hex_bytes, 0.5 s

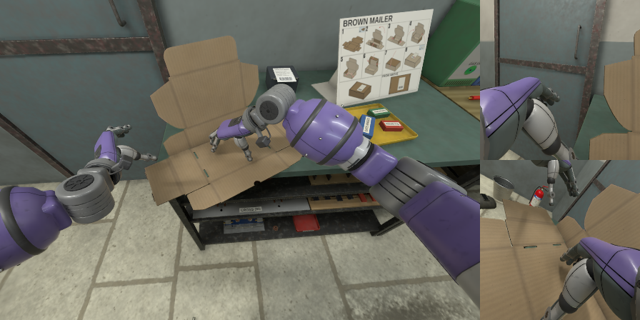R -27 428 375, 0 100 6, -94 -2 34, 96, tips 15 -12 123, 21 104 125, 4 106 125, -13 107 122. L -281 376 366, 27 64 72, 70 38 -61, 96, tips 15 12 123, 21 -104 125, 4 -106 126, -13 -107 122. Base. Head -5 51. Camera 459, 0 78 63, 100 0 0

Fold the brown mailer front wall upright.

6287DD81F7907A03C80008008008008008008008008008008008008008BEAE161EB4A59D9B3012800800800800800800800800800800800800800800800800800
